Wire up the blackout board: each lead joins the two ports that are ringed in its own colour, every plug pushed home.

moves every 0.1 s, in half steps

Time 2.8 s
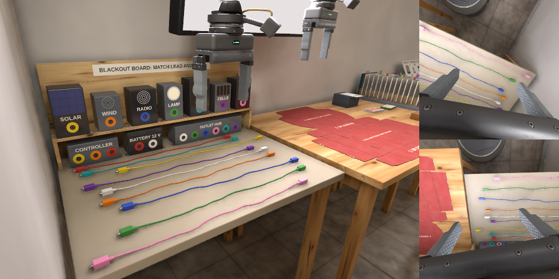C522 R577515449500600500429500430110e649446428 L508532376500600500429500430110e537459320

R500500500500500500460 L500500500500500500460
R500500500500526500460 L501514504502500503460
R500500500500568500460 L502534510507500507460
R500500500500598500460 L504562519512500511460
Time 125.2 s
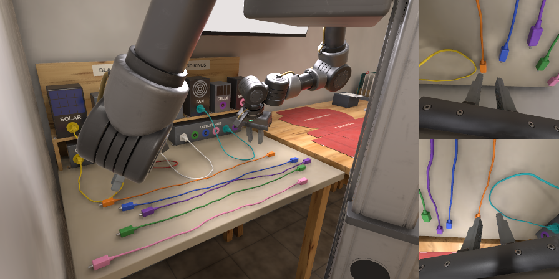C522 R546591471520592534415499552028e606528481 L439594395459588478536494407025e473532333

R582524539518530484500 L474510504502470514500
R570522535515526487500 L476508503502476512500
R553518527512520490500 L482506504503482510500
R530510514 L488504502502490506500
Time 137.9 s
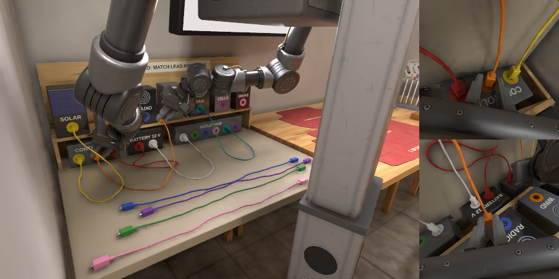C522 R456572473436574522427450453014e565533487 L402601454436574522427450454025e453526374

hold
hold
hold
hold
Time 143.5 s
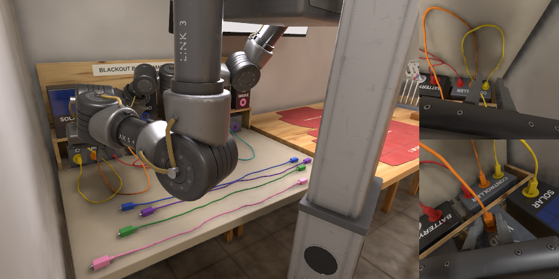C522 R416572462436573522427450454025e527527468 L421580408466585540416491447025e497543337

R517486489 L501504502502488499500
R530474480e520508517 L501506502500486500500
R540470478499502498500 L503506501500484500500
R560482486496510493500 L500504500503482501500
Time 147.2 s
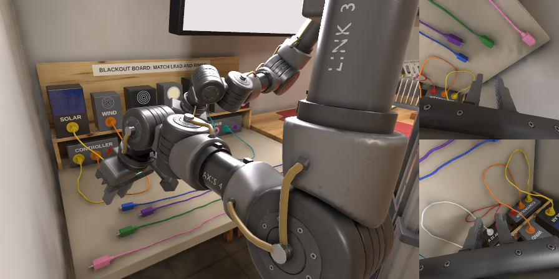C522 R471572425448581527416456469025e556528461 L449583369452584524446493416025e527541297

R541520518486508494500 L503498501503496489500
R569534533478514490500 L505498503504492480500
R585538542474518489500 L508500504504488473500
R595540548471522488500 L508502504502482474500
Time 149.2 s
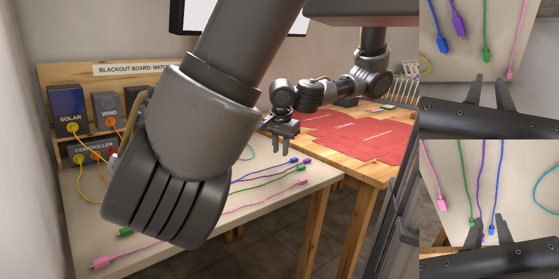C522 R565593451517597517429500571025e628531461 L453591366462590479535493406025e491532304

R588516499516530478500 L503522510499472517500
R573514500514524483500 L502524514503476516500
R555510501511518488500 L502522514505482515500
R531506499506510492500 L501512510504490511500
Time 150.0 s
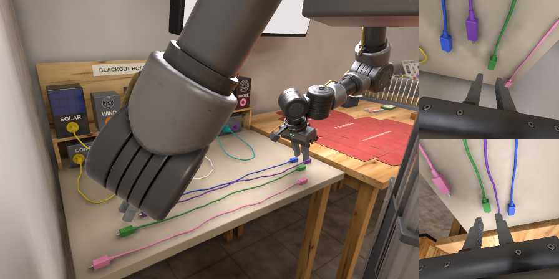C522 R582596451534591523444500583025e631527466 L454596369455585473552500415025e486530312

R502516499501504502500 L500516500499498498500
R503532497501506502500 L502532499499496498500
R503542497500508500500 L504544499
R501540497500506500500 L502542499500498500500
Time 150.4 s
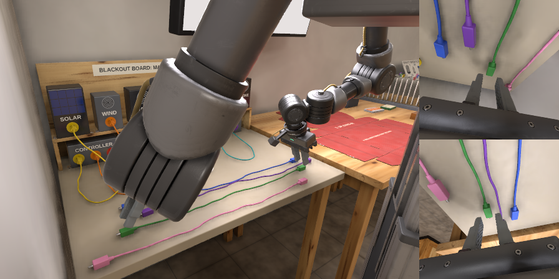C522 R582602451534591522447500585025e632529462 L454601369456585471554499416025e490533314

R501534497 L500536500
R502526499 L502526499
R500514500 L500514500
R500504500
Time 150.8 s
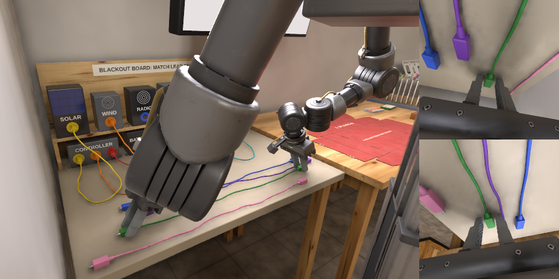C522 R582607451535591521448500586025e631530458 L454607369456585471554499416025e494534316

hold
R500500500500500500475 L500500500500500500475
hold
hold
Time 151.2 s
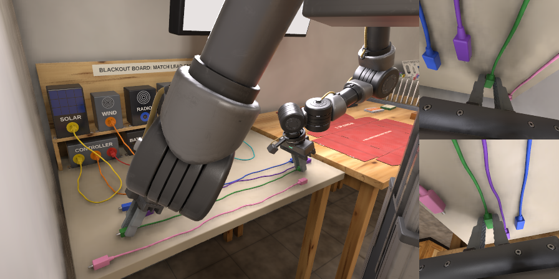C522 R582607451535591521448500586014e631530458 L454607369456585471554500416014e494534316

hold
hold
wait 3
R497482499 L502494499
R492466501500498500500 L503486501
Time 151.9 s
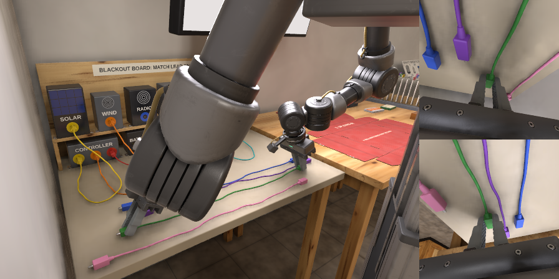C522 R582605451534591521448500585014e631530459 L454606369456585471554499416014e494534316

R472458511498488501500 L501474504
R453460523496476501500 L500464506502502499500
R436464531494466502500 L495456512503508497500
R427468536494462502500 L492454521503514497500
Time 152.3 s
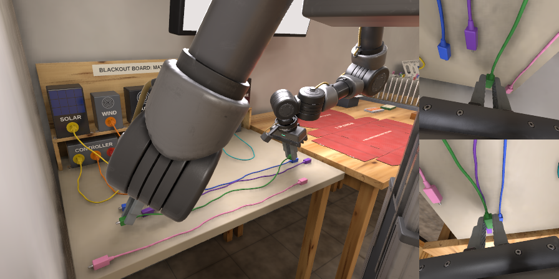C522 R572597455529592524433502574014e627529465 L454599371456586474551500414014e490532314

R425472534495462504500 L486452530505518496500
R429474533497462503500 L487452531505520496500
R431476528496460501500 L487452533507522496500
R432478524498460501500 L490454535507522496500
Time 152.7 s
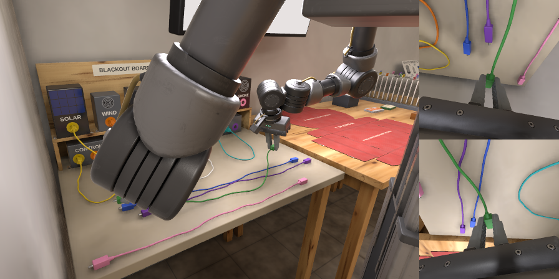C522 R557592462521594529415503553014e620531467 L451589378455588484538503408014e487531312

R435482519498460501500 L489456533505522496500
R436484516501460502500 L492458534506522498500
R437486514500460500500 L492458534508522498500
R438490509502460499500 L494458535508522498500
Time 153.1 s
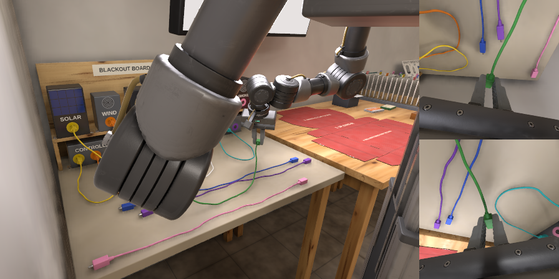C522 R545589465513594533405502530014e612532468 L450581384456589494525506403014e487531312

R440492504502460499500 L494458535506522498500
R443494499503460497500 L497460537506522500500
R444498495505462494500 L499462536506522500500
R444502490505462494500 L499462536506522500500
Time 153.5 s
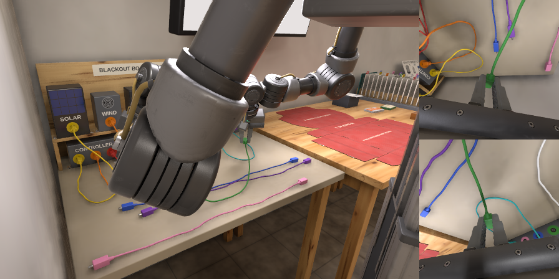C522 R532588465504592538400505499014e604533469 L449572392456590506508511401014e489532314

R445504486506462494500 L499462536507522502500
R445506484508462491500 L499462538507522502500
R445508484509464489500 L501462537507522502500
R441508481510464486500 L503460541507522502500
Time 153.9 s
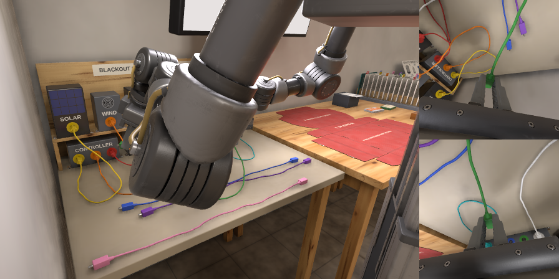C522 R522589462500590543404511476014e593533470 L449565399457589516494515401014e493534318

R438508482512466484500 L504460541507522502500
R434508483511468482500 L504462539507520502500
R429506487510468480500 L503464535507520502500
R424502491512470477500 L501468531508516504500
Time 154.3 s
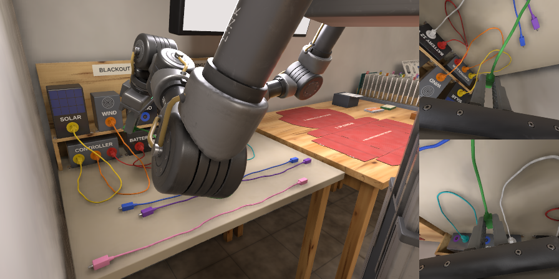C522 R506591459500586552416528454014e577533466 L450556408460587528477520405014e498535324

R415498497513472475500 L502482518503510503500
R411494503512474473500
R416492508509478476500
R430492510508484479500
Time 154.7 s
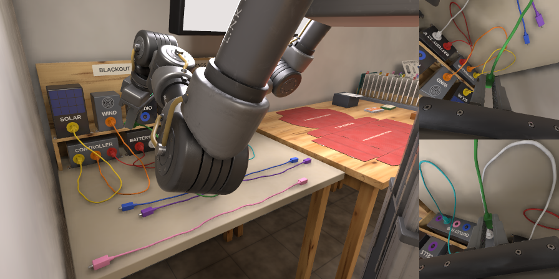C522 R489590460506580559432547444014e557529459 L450555409459586530474520406014e499536326

R460494506505490488500 L502498499
R486496502
hold
hold
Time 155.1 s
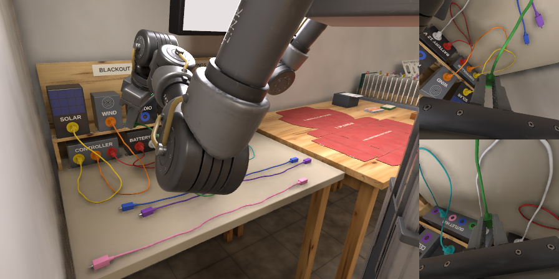C522 R486590460507579560435550442014e551527456 L450555409459586530474520406014e499536326

hold
hold
hold
L498500501
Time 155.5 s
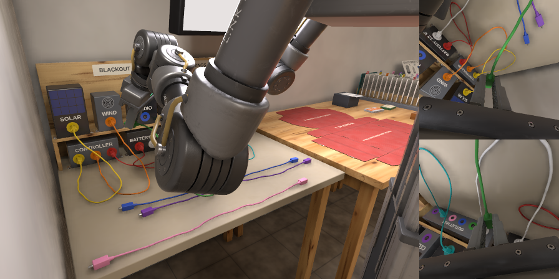C522 R486590460507579560435550442014e551527456 L450555409459586530474520406014e499536326

hold
hold
hold
hold
B505500495
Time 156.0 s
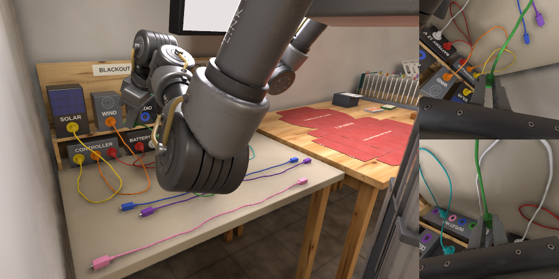C522 R486590460507579560435550442014e551527456 L450555409459586530474520406014e499536326

B517500481
B533499463
R494506508 L494504508499500498500 B543498451
L493506511 B544498451
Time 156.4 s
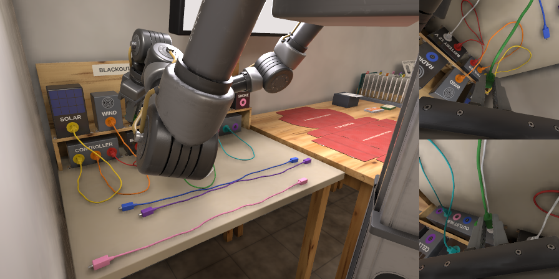C522 R485589473512579560430550449014e550527465 L445554426462586534466521408014e486536340

B534499463
B517500482
hold
R512488483 L512490480
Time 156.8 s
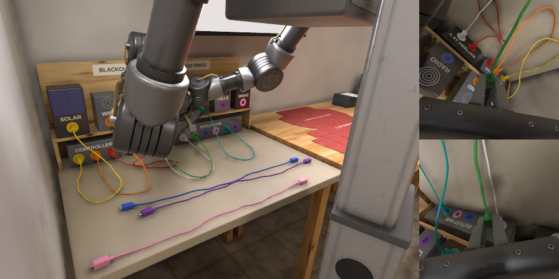C522 R484591487517580558427550453014e549527471 L440556442465587535460520411014e476536351

hold
hold
hold
hold
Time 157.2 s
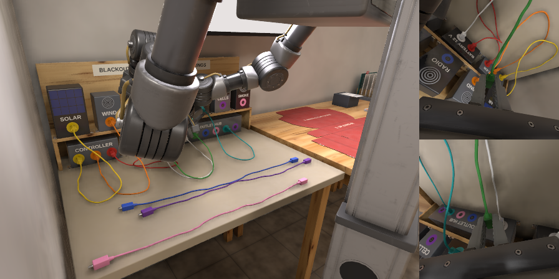C522 R486589484516579559427550453014e549527471 L442554439464586536460521411014e478536350

hold
hold
hold
hold
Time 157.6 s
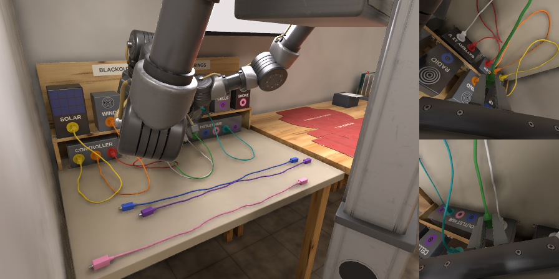C522 R485589484517579559427550453014e549527471 L442554440465586536460521411014e477536350

hold
R507508510499502498500 L519510484496502497500
R519512515498504496500 L546516463491506496500
R521516523501504493500 L573524454491508496500
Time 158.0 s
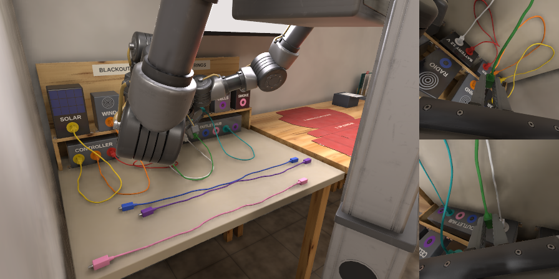C522 R487591486518580558427550454014e550528471 L446557437467588534458519411014e478537347

R511520530501504493500 L587530463494508496500
R502524535503500496500 L593538476499510498500
R502528535503496501500 L593540489504512498500
R514528529502496504500 L597538501506514499500
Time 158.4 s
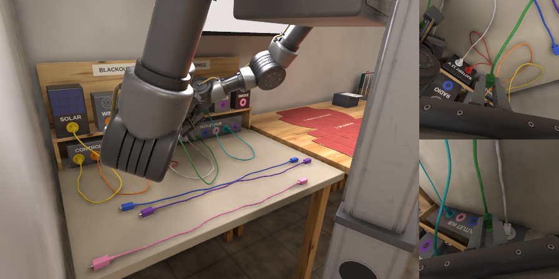C522 R488596493521578559428553455014e549526472 L464564431470589535453518414014e477537338

R526524521499496507500 L601534510509516500500
R532522515 L600530517510518502500
R527518513498498505500 L600530521512522501500
R514512506 L589524527513528500500
